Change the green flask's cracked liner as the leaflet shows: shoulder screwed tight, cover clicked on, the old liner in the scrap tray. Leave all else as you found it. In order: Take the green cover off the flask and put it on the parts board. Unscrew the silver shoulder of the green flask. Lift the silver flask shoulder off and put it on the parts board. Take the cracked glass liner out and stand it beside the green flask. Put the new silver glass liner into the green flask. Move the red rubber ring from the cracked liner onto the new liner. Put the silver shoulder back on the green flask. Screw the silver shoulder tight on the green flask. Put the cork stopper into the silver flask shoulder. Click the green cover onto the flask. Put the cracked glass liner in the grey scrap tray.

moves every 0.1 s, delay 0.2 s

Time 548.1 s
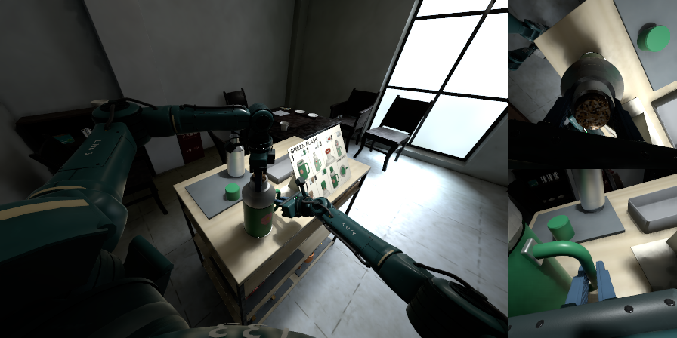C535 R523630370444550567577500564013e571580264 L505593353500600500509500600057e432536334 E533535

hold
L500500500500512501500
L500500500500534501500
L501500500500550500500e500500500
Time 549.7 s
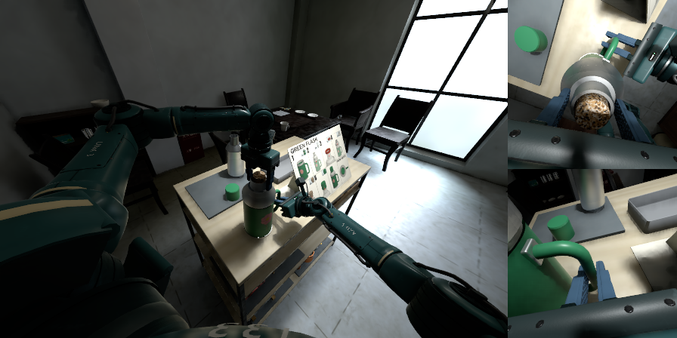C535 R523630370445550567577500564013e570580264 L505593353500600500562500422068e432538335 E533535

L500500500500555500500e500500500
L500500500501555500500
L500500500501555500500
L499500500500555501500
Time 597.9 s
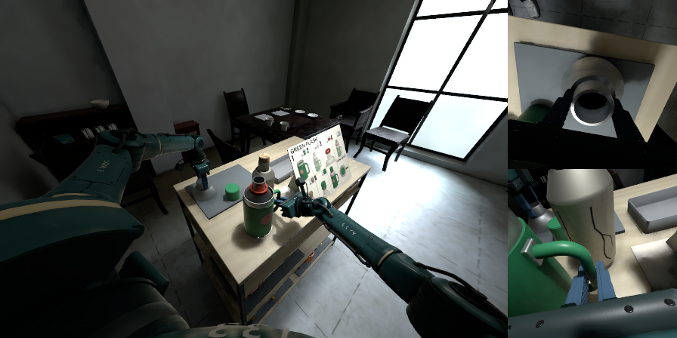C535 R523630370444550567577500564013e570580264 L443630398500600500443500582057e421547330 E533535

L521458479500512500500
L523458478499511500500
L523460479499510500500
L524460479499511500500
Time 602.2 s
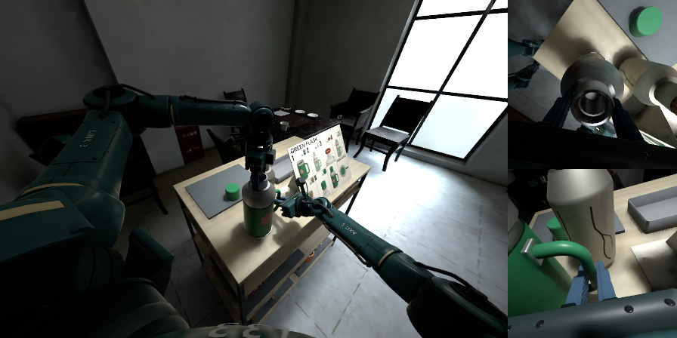C535 R523630370445549567577500564013e571580264 L505592353500600500549500587057e432530333 E533535

L500501500501553501500
L500501500501553500500e500501500
L500501500500552500500
L500501500501553501500
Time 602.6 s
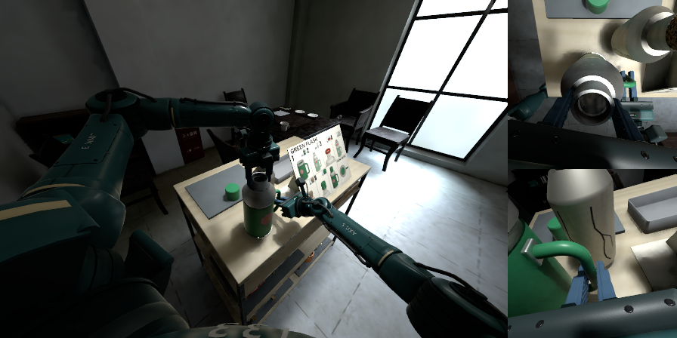C535 R523630370445549567577500564013e571580264 L505593353500600500593500536057e432531334 E533535

L500501500501553501500
L500501500501552501500e499501500
L500501500501552501500
L500501500501553501500
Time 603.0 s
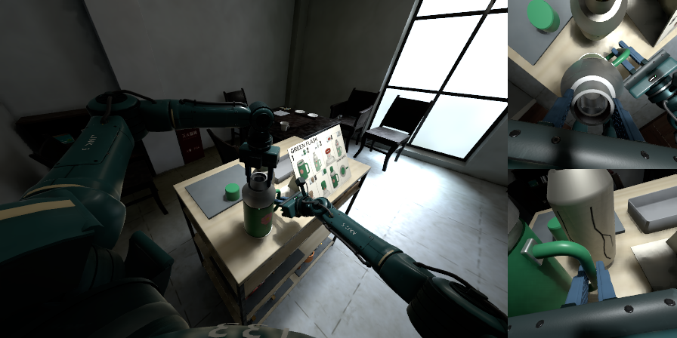C535 R523630370444549567577500564013e571580264 L505593353500600500587500451057e432532334 E533535

L500501500501552501500
L500501500501552501500e500500500
L500501500501553501500
L500501500501553501500
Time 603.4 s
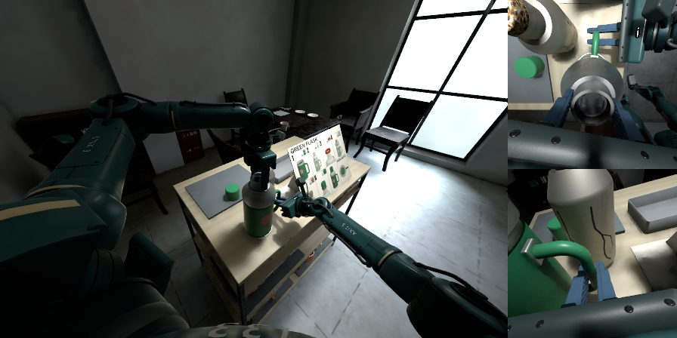C535 R523630370444549567577500564013e571580264 L505593353500600499527499404057e432533334 E533535

L500501500501552500500e500501500
L500501501501553500500
L500501500501553500500
L500501500502553500500
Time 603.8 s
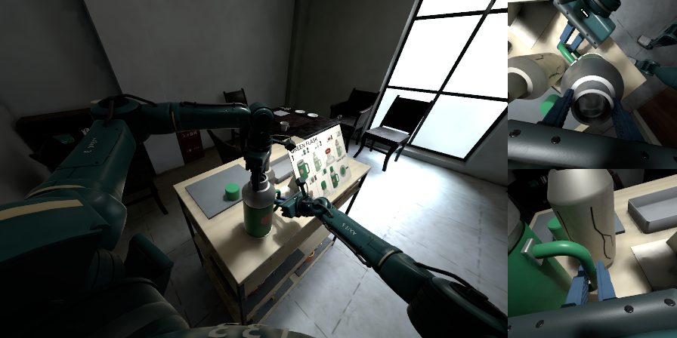C535 R523630370444549567577500564013e571580264 L505593353500600499450499413057e432534334 E533535

L500501500502552500500e499501500
L500501500501552500500
L500501500501553500500
L500501500501553500500e500501500
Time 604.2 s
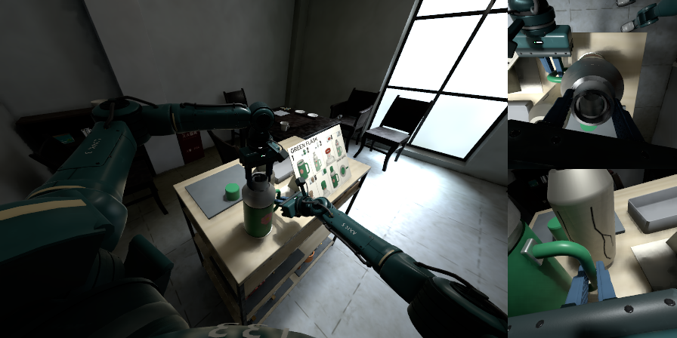C535 R523630370445549567577500564013e571580264 L505593353500600500403500474057e432535334 E533535

L500501500501553500500
L500501500500552500500
L500501500500552500500e499502500
L500501500500549500500
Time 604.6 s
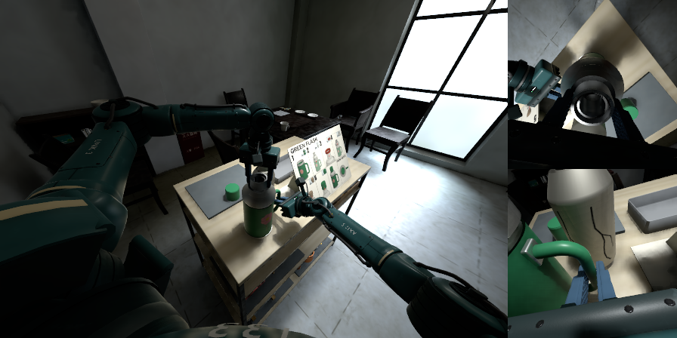C535 R523630370444549567577500564013e571580264 L505593353500600500409500542057e432536334 E533535

L500501500500531500500
L500500500500512500500
hold
hold
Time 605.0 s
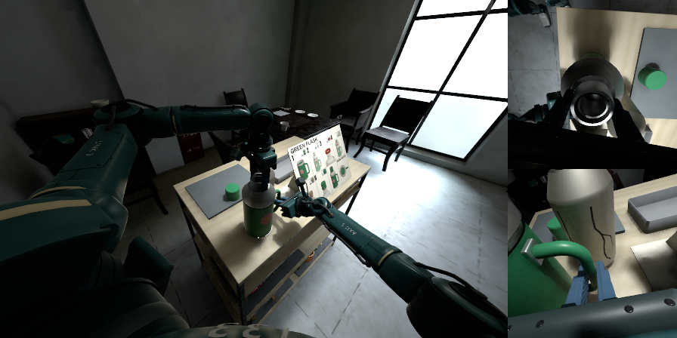C535 R523630370445550567577500564013e571580264 L505593353500600500454500589057e432537334 E533535

L500501500500499500514
L500501500500499500510
hold
hold
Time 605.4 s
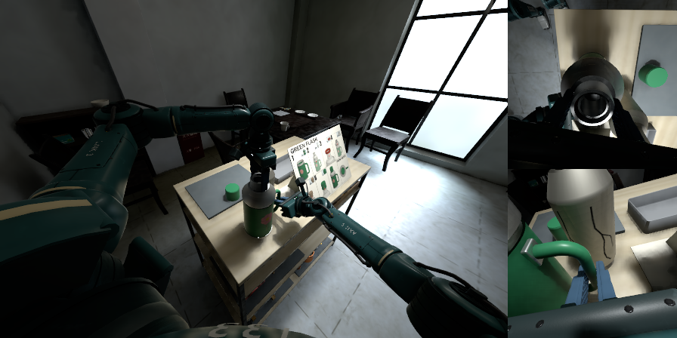C535 R523630370445550567577500564013e571580264 L505593353500600500455500589058e432537334 E533535

L500499500500496500500
L500499500500478500500e499495499
L500500500500457500500
L500500500500447500500
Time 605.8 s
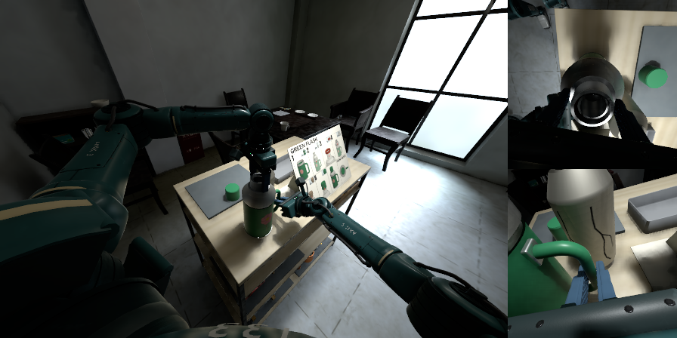C535 R523630370445550567577500564013e571580264 L505593353500600500452500588067e432537334 E533535

L500500500500446500500
L500500500501445500500e501497500
L500500500501445499500
L500500500500446499500
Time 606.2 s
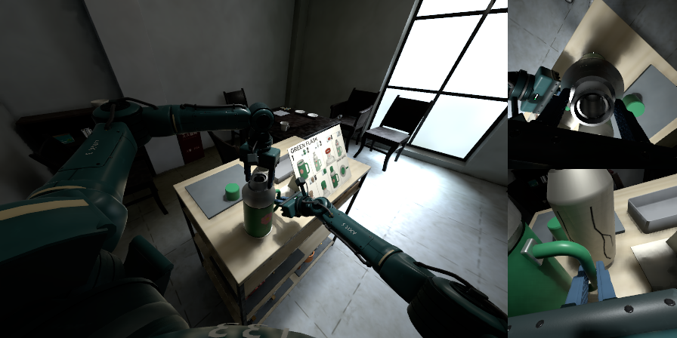C535 R523630370445550567577500564013e571580264 L505593353500600500403500526067e432535334 E533535

L500500500499445500500e501498500
L500500500500446500500
L500500500500445500500e499495499
L500500500500445499500
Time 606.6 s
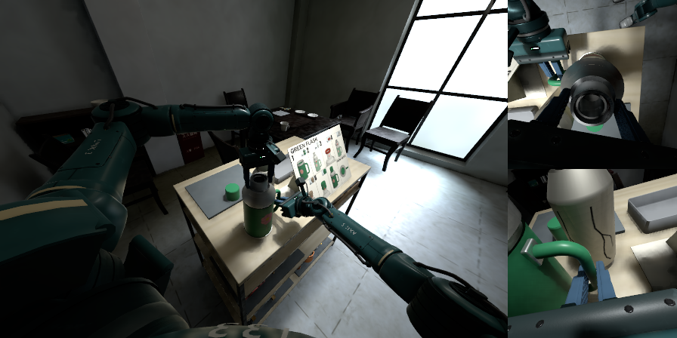C535 R523630370445550567577500564013e571580264 L505593353500600500410500456067e432535334 E533535

L500500500500445499500
L500500500500445500500
L500500500500445500500e502496500
L501500500500446499500
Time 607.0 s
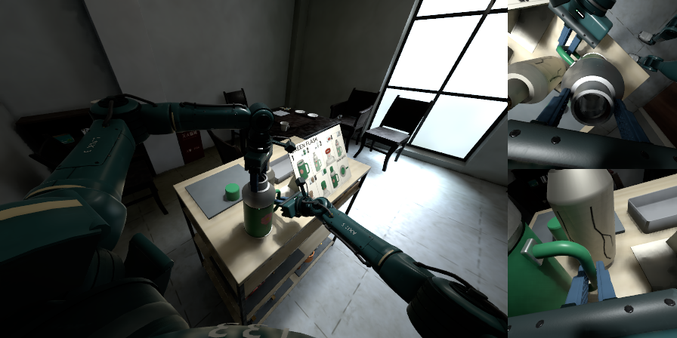C535 R523630370445550567577500564013e571580264 L505593353500600500481500402067e432534334 E533535

L500500500500446499500
L499500500499446500500e499496499
L500500500499445500500
L500499500500445500500
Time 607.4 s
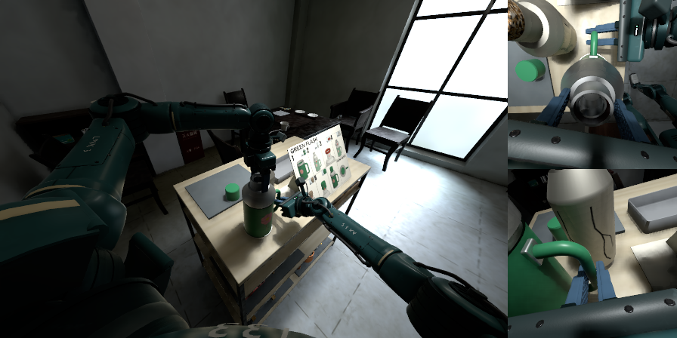C535 R523630370445550567577500564013e571580264 L505593353500600500558500419067e432533334 E533535

L500500500500445499500
L500500500500445499500e499496499
L500500500500445500500
L500500500500445500500
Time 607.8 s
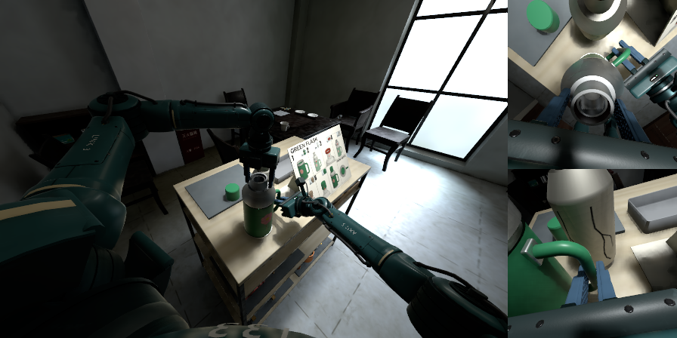C535 R523630370445550567577500564013e571580264 L505593353500600500599500487067e432532334 E533535

L500501500500445500500e499496499
L500500500500445499500
L500499500500446499500
L500500500500445500500
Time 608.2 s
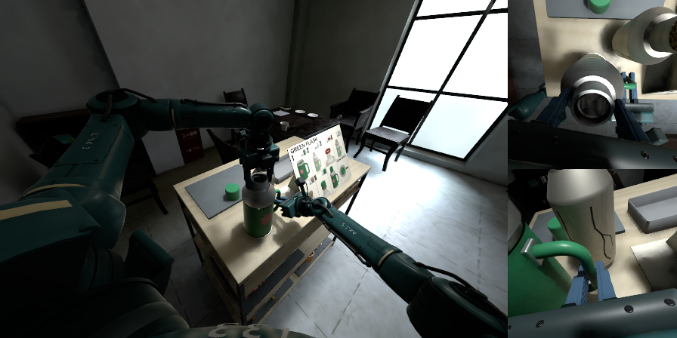C535 R523630370445550567577500564013e571580264 L505593353500600500577500564067e432530333 E533535

L500500500500449500500e501495499
L500500500500469500500
L500500499500488500500
L500500500
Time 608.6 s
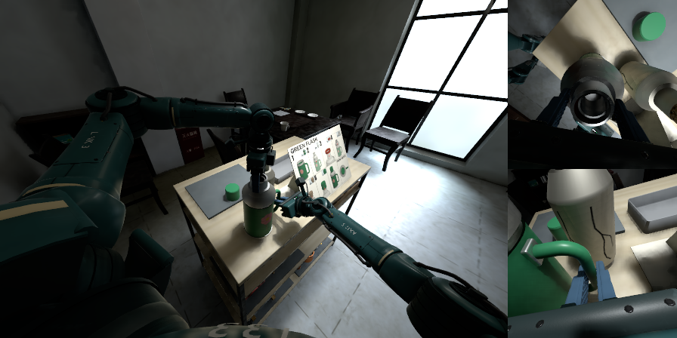C535 R523630370445550567577500564013e571580264 L505593353500600500512500599067e433529333 E533535

L500500500500500500460
L500500500500501500460
L500500500500501500460
L500500500500500500490
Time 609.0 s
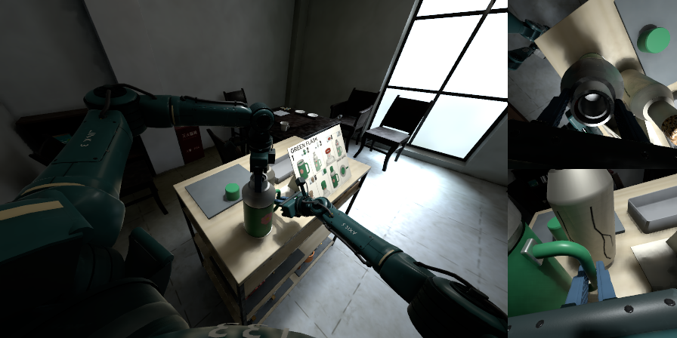C535 R523630370445550567577500564013e571580264 L505593353500600500508500600058e433529333 E533535

L500500500500504500490
L500500500500523500490
L500500500500543500500
L500500500500552500500e498502500
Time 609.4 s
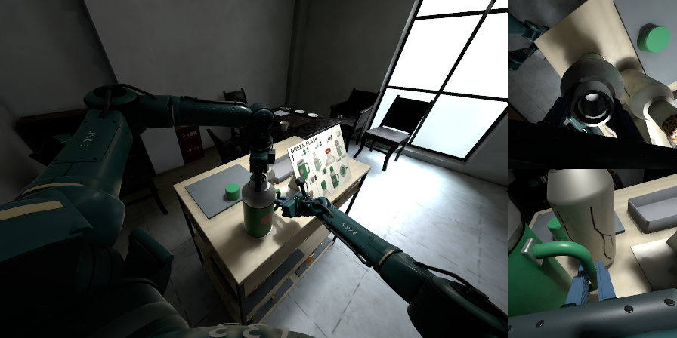C535 R523630370445550567577500564013e571580264 L505593353500600500515500599057e433529333 E533535

L500500500500554500500
L500500500500555500500
L500500500500555500500e499501500
L500500499500555501500
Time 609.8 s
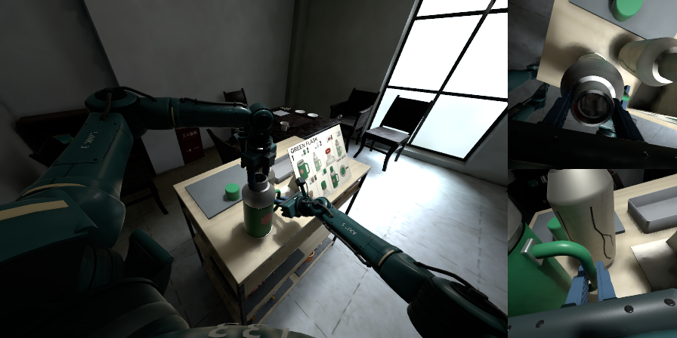C535 R523630370445550567577500564013e571580264 L505593353500600500580500561057e432531334 E533535

L500500499500555501500
L500500500500555501500
L500500500500554501500e500500500
L500500500501555501500
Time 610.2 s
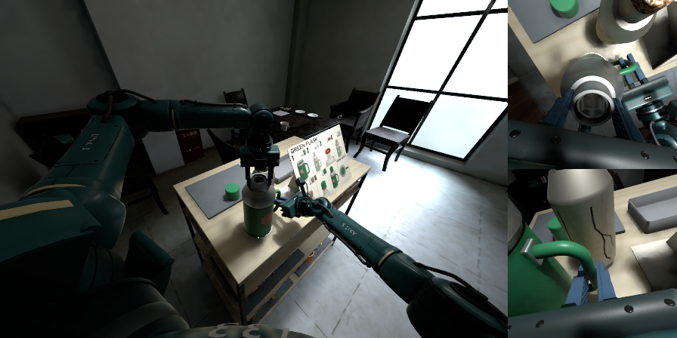C535 R523630370444549567577500564013e571580264 L505594353500600500599500483057e432533334 E533535

L500500500501555501500
L500500500501555501500
L500500500501554500500e500500500
L500500500501554500500
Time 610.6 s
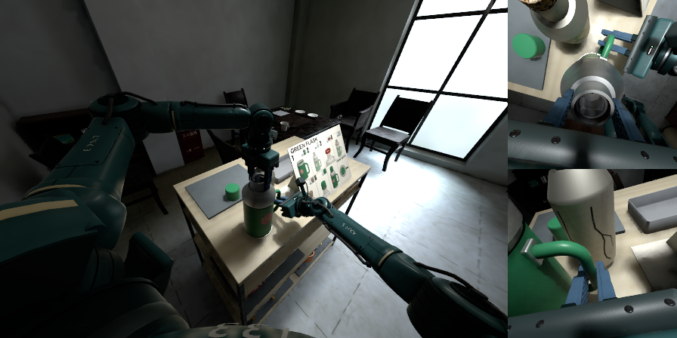C535 R523630370444549567577500564013e571580264 L505594353500600499554499416057e432534334 E533535

L500500500501555501500
L500500500501555500500
L500500500501555500500e500500500
L500500500501555500500
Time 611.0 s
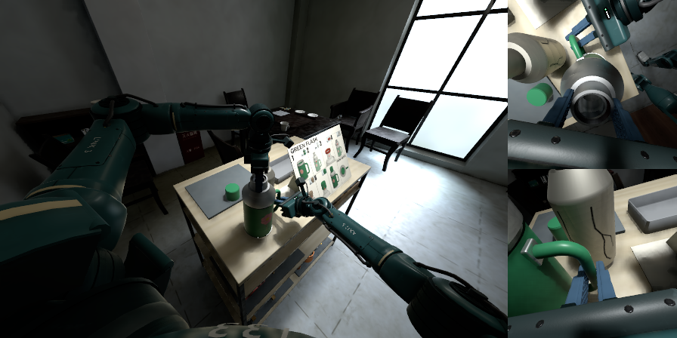C535 R523630370444549567577500564013e571580264 L505594353500600499486499401057e432534334 E533535

L500500500501554500500
L500500500501555500500e499502500
L500500500501555500500
L500500500501555500500
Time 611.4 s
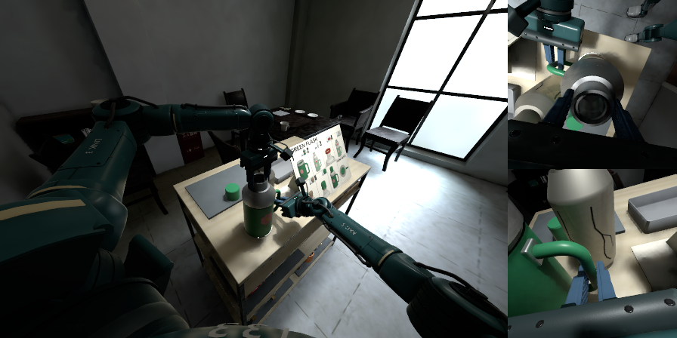C535 R523630370444550567577500564013e571580264 L505594353500600499413499451057e432535334 E533535

L500500500501555500500e497500499
L500500500501555500500
L500500500500554500500
L500500500500555500500e499501500
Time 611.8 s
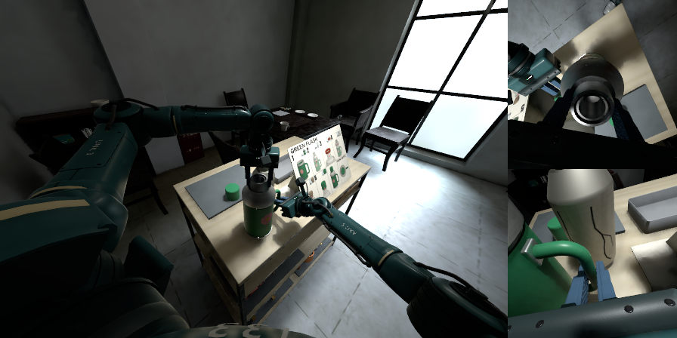C535 R523630370444550567577500564013e571580264 L505594353500600500405500531057e432536334 E533535

L500500500500551500500
L500500500500532500500
hold
hold
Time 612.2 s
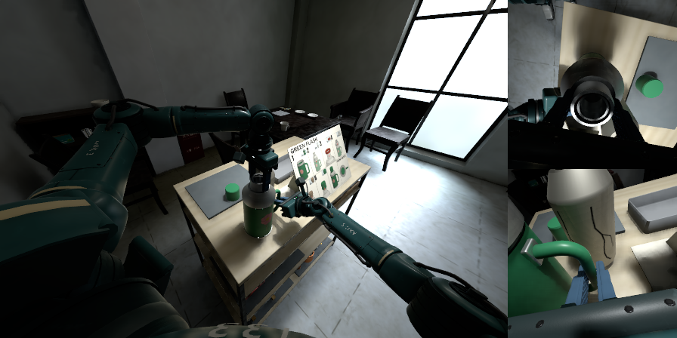C535 R523630370444550567577500564013e571580264 L505594353500600500452500588057e432537334 E533535

hold
L500500500500500500514
L500500500500500500510
hold
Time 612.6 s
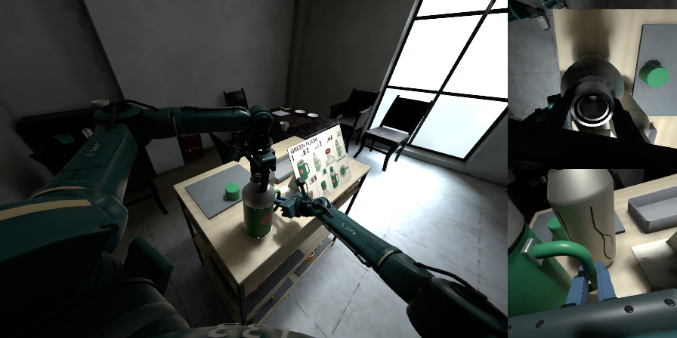C535 R523630370444550567577500564013e571580264 L505594353500600500456500590057e432537334 E533535

hold
L500500500500487500500
L500500500500466500500
L500500500500450500500e501498500
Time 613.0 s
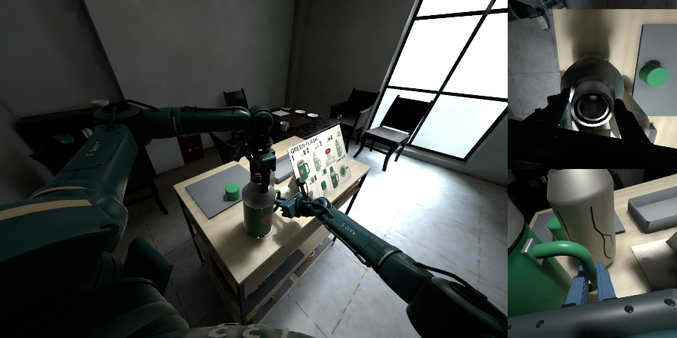C535 R523630370444550567577500564013e571580264 L505594353500600500456500590067e432537334 E533535

L500500500500445499500
L500500500500445499500e499495499
L500500500500445500500
L501499500500445500500
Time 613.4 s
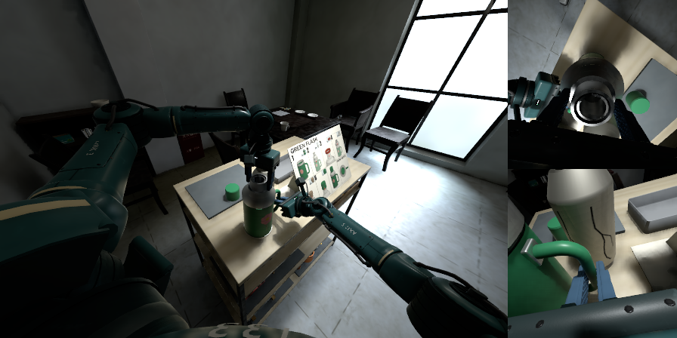C535 R523630370444550567577500564013e571580264 L505594353500600500406501535067e431536334 E533535

L500500500500445500500
L499500500500445500500e501498500
L500500500500444500500
L501500500500457500500
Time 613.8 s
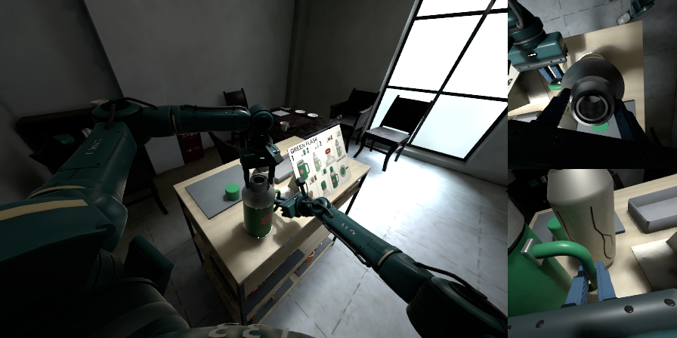C535 R523630370444550567577500564013e571580264 L505594353500600500410500456067e432535334 E533535

L500501500500479500500
hold
hold
L500500500500500500460
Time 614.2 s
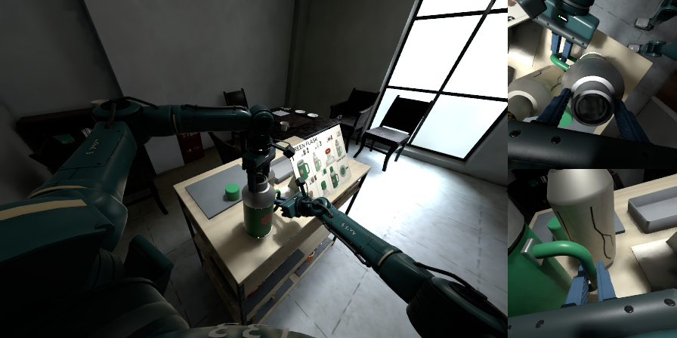C535 R523630370444550567577500564013e571580264 L505594353500600500443500418067e432535334 E533535

L500500500500500500460
L500500500500500500460
L500500500500501500460
L500500500500501500490
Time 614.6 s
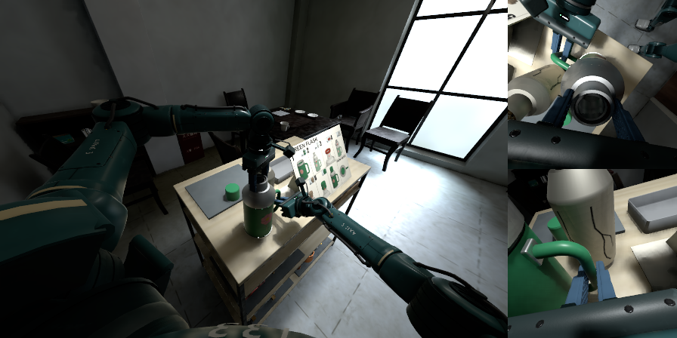C535 R523630370444550567577500564013e571580264 L505594353500600500443500418058e432535334 E533535

L500500500500500500490
L500500500500512500490e499496499
L500500500500533500500
L500500500500548500500
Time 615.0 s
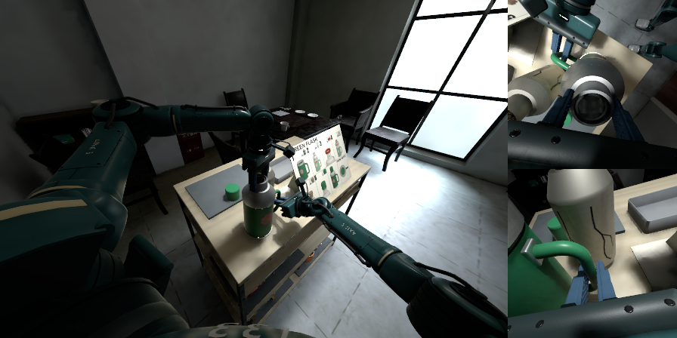C535 R523630370445550567577500564013e571580264 L505594353500600500437500422057e432535334 E533535

L500500500500553500500
L500500500500554500500e499501500
L500500500500554501500
L500500500500546501500
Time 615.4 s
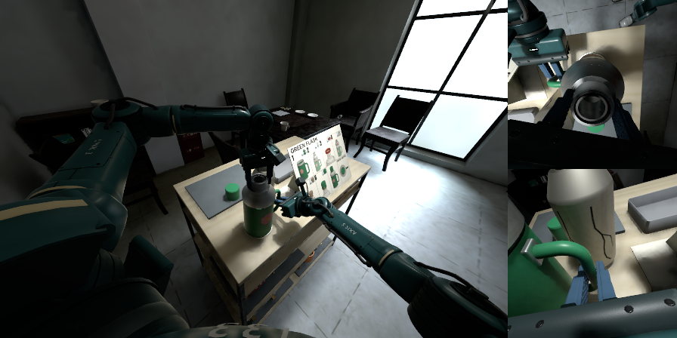C535 R523630370445550567577500564013e571580264 L505594353500600500401500487057e432536334 E533535

L500500500500533501500
L500500500500524501500
L500500500500521501500e501498500
L500500499500521500500
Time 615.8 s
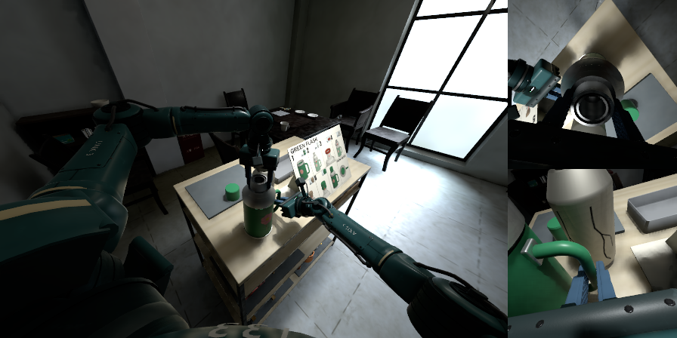C535 R523630370445550567577500563013e571580264 L505595353500600500408500538057e432537334 E533535

L501500499500523500500
L501500499500518500500
L502500499500511500500
L502500498
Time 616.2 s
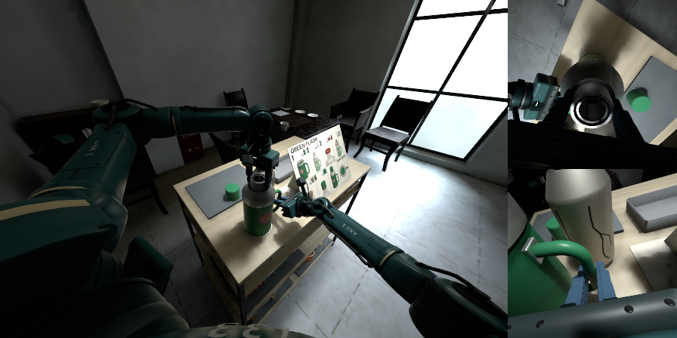C535 R524630370445549567577500563014e572580264 L504594353500600500420500560057e432536334 E533535

hold
hold
L502500498500500500500
L502500498500497499520
hold
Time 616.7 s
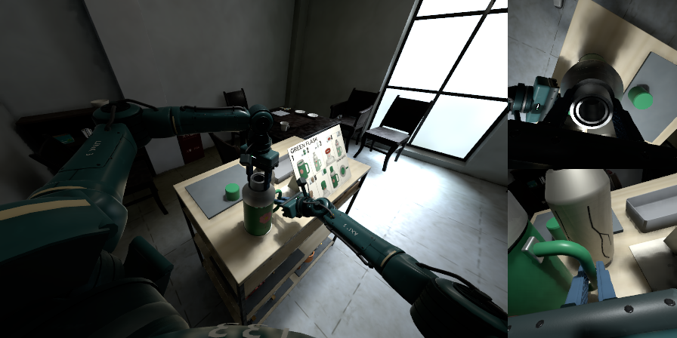C535 R524630370445549567577500564013e572580264 L504594353500600500421499561056e432536334 E533535

L501500499499499500500
hold
hold
hold
